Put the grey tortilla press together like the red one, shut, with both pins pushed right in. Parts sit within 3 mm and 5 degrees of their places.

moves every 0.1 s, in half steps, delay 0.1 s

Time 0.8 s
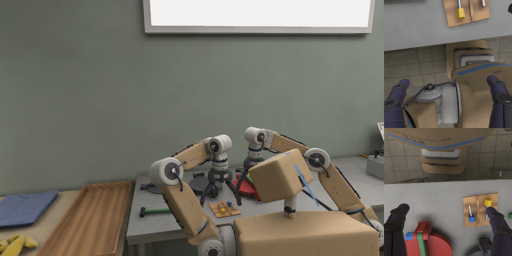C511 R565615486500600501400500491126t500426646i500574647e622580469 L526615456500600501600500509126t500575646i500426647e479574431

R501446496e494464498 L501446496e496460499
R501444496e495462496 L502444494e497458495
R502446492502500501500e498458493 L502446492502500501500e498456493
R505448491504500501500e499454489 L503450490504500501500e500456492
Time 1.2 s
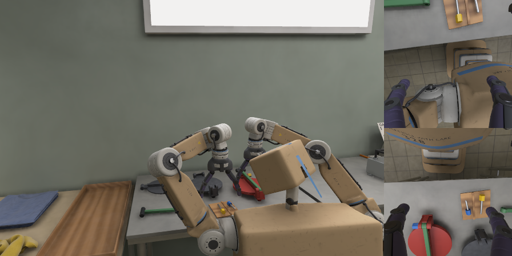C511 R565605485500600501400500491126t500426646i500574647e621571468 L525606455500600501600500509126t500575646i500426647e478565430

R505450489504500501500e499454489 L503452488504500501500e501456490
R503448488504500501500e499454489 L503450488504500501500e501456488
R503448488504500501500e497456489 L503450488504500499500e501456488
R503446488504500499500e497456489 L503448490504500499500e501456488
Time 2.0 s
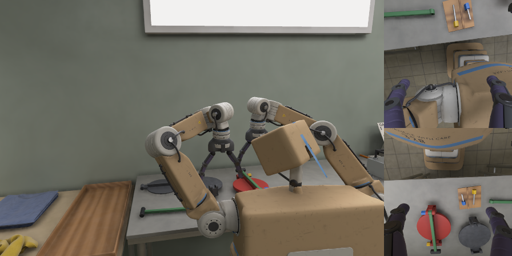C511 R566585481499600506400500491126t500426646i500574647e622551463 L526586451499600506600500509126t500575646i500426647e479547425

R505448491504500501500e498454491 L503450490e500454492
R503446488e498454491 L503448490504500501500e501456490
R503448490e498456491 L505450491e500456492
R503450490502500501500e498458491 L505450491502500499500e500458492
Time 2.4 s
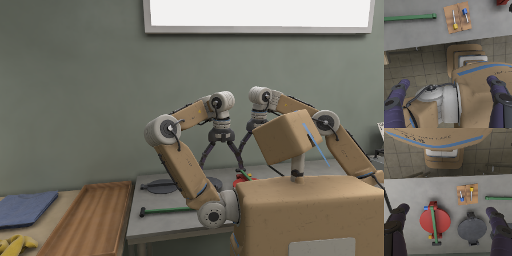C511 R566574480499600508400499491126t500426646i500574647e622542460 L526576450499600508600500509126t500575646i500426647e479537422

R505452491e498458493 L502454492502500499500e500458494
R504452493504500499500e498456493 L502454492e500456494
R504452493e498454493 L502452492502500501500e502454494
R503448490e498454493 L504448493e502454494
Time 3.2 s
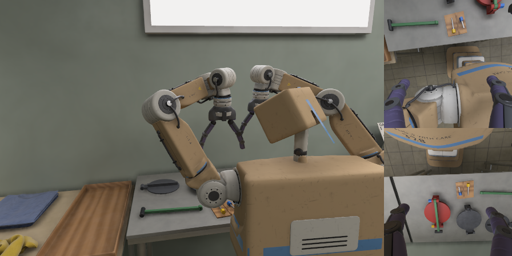C511 R566554478499599511400500491126t500426646i500574647e622523457 L526557448499599511600500509126t500575646i500426647e479519419

R502454494e499456496 L502454492502500501500e499456496
R504452495502500501500e499456496 L504452493e501456496
R504452493e499456496 L504452495502500501500e501456496
R504450493502500501500e499454496 L504450495e499456496
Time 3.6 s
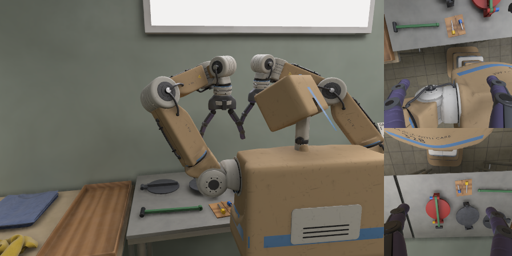C511 R566545477499599512400500491126t500426646i500574647e622513456 L526548447499599512600500509126t500575646i500426647e479510418

R504454495e499456496 L504454495e499458498
R504452495502500501500e499456498 L504454495502500501500e499456498
R504452495e499456498 L504452495e499456498
R504452495e499456498 L504452495e499456498
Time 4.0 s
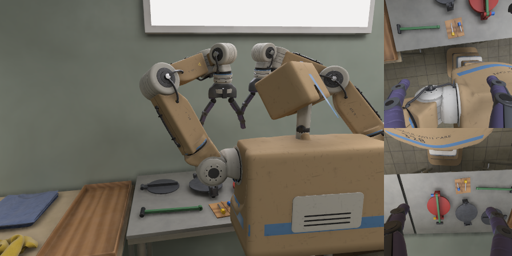C511 R566535476499599513400500491126t500426646i500574647e622504455 L526539446499599513600500509126t500575646i500426647e480501417

R504450495e499456498 L504450495e499456498
R504452495502500501500e498456499 L504452495e499456498
R504454495e498458499 L503454497502500501500e499456498
R504454495e498458499 L501454496e499456498
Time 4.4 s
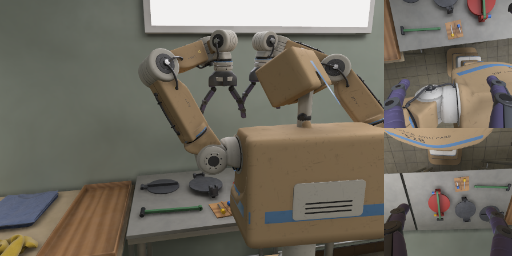C511 R566526476499599514400500491126t500426646i500574647e622495454 L526530446499599513600500509126t500575646i500426647e480492416

R504456495e499456498 L503456497e500456500
R503462497e501456496 L504462495e501456502
R503468497e501460498 L503470497e503460505
R503476497e500472500 L503476497e501472502
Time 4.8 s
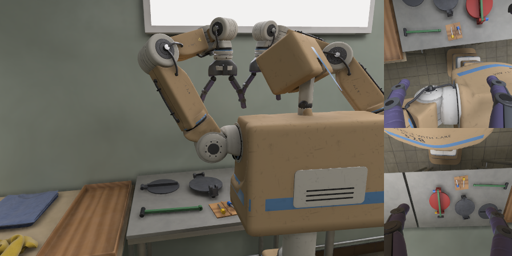C511 R566518475499599514400500491126t500426646i500574647e623485454 L526522445499599514600500509126t500575646i500426647e480483416

R505484497e500486500 L503484497e499486502
hold
hold
hold
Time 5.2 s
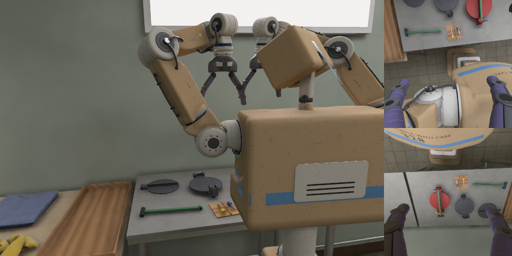C511 R566517475499599514400500491126t500426646i500574647e623483453 L526521445499599514600500509126t500575646i500426647e480481417

hold
B501501501
B503503507
L502496499 B506507517
B509511528
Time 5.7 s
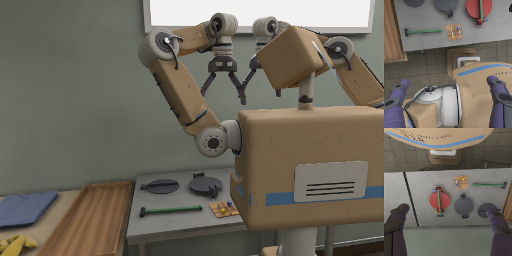C511 R564517476498599514401500489126t500426646i500574647e621484455 L525520445498599514599500511126t500575646i500426647e479481415

B513515537
B517520547
B519524556
B522528565
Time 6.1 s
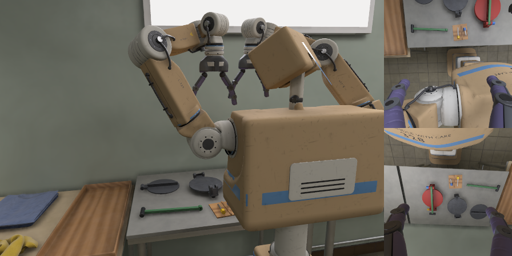C511 R551517478497599513402500479126t500426646i500574647e607484465 L515520443497599513598500522126t500575646i500426647e471481407

B524531571
B526533575
B527535581
B528536583
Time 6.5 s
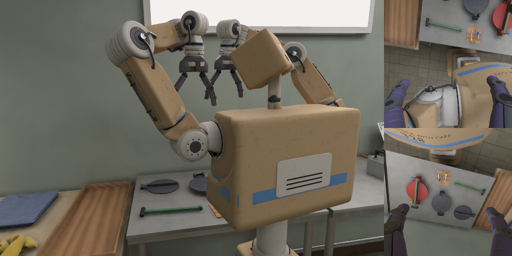C511 R525517478494599513409500459126t500426646i500574647e582484477 L497520437494599512591500541126t500575646i500426647e462481391

B528537584
B529538586
B527536583
B527536582
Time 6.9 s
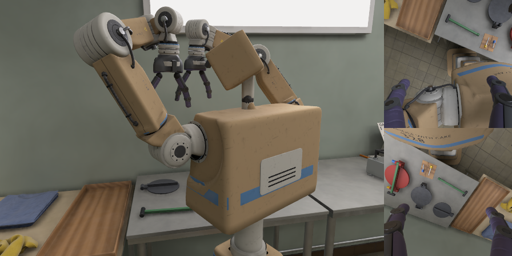C511 R496517471491599511421500438126t500426646i500574647e552483484 L479520424491599511578500562126t500575646i500426647e455481372

B526533577
B525531572
B523529567
B520525559
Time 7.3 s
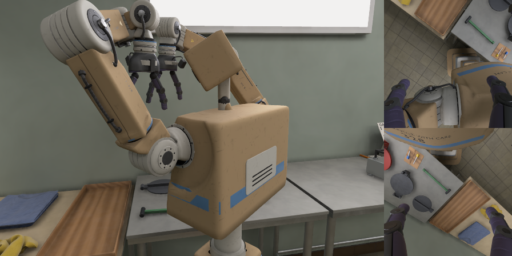C511 R472516459489599509436500423126t500426646i500574647e525483484 L465520410489599509563500578126t500575646i500426647e454481354

B517522552
B514518542
B511513531
B508509521
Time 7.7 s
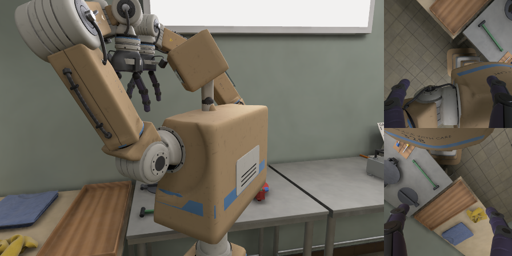C511 R458517448488599507448500415126t500426646i500574647e509483481 L458520398488599507552500586126t500575646i500426647e455481344

B504505511
hold
hold
R501504504499508498500t500502500i500498500
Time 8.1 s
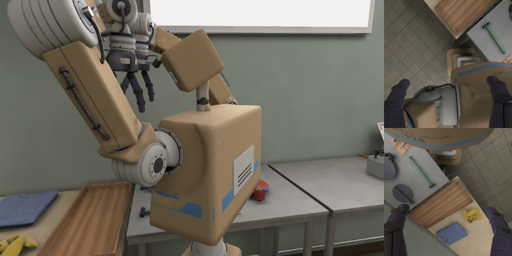C511 R455516446488599507450500413126t500426646i500574647e506483481 L457520396488599507549500587126t500575646i500426647e455481342

R495510509495518495500t500512500i500488500
R489516516492534491500
R488522521491546489500t500510499i500490499
R484530529487558486500t500507499i500490499
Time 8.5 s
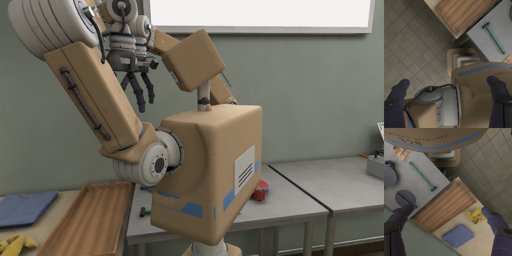C511 R454519448494600504436499423109t500437646i500562647e504484483 L457520396488599507549500587126t500575646i500426647e455481342

R480536534485570485500t500506500i500489500
R475538537483578485500t500505500i500488500
R473538538484580483500t500506500i500488500
R470540539486580484500t500507500i500488500e488508534
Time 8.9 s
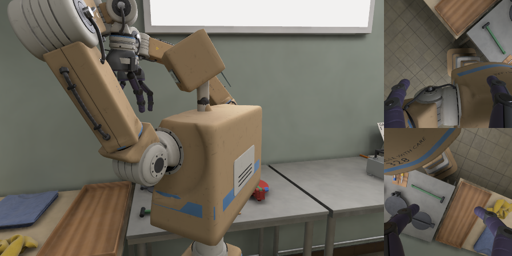C511 R449527455505600494407502463088t500445646i500549647e500486490 L457520396488599507549500587126t500575646i500426647e455481342

R470540541486580484500t500508500i500488500e490506535
R472540542486578484500t500508500i500495500e490508537
R471540544488578482500t500508500i500495500
R468544545488580482500t500508500i500496500
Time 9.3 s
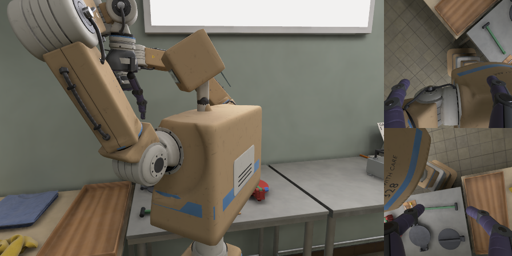C511 R441537464511597478405517525066t500456646i500538647e498488498 L457520396488599507549500587126t500575646i500426647e455481342

R468546547488580482500t500509500
R467546549489580480500t500505500i500498500
R469550551491580479500t500501500i500499500
R470554554491580479500t500503500i500493499
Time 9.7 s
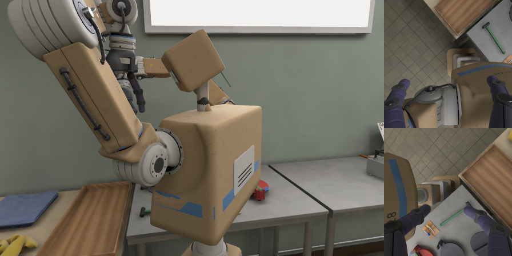C511 R435546472509593465431531565055t500463646i500535647e496492507 L457520396488599507549500587126t500575646i500426647e455481342

R472556556491580479500t500501500i500499500
R475556557491578479500t500502500i500501500
R477560560492578477500
R479564560493578475500
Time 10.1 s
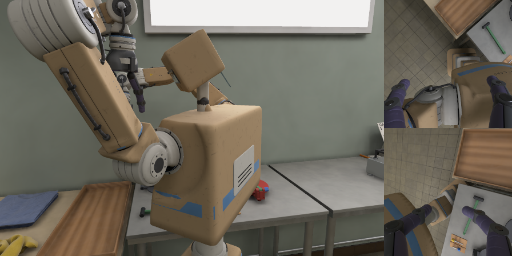C511 R428558483502590456482544588052t500465646i500533646e494497517 L457520396488599507549500587126t500575646i500426647e455481341

R481568561493578475500
R482570563493578475500e492544552
R486570563493576475500e491550554
R490574564493578473500e494552550
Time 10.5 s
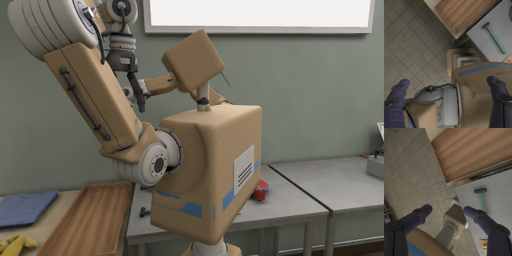C511 R423573496493587451540547579052t500465646i500534646e493505528 L457520396488599507549500587126t500575646i500426647e455481341

R494576565495578474500e498550545
R496576565495576474500
R498578566493578473500
R500580566493578475500
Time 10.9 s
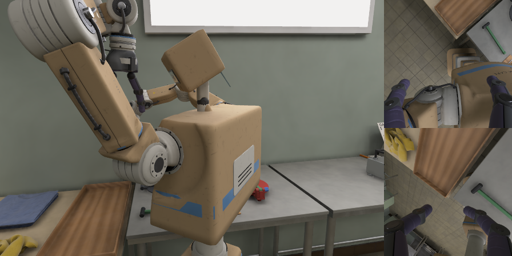C511 R421589510484587453583538541052t500465646i500534646e493516537 L457520397488599507549500587126t500575646i500426647e455481341

R502578567494578477500
R506580568494578477500
R508580569492580477500
R509576569493580479500
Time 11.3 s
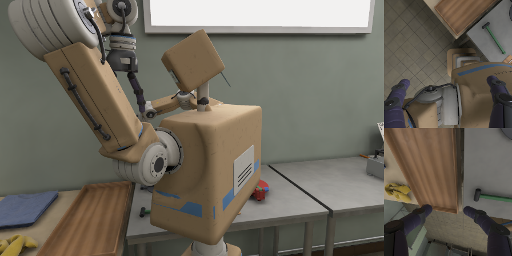C511 R421606524475588460597522488053t500465646i500534646e496528545 L457520397488599507549500587126t500575646i500426647e455481341

R510576574493582481500
R510574574494580486500
R514572577494580486500
R515568579493580488500
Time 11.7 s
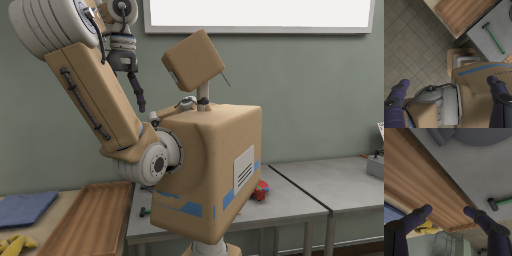C511 R422622540466590472576508435053t500465646i500534646e499539551 L457520397488599507549500587126t500575646i500426647e455481341

R516564577494578492500
R518554569497570495500
R517542559497558497500
R513528541499542498500
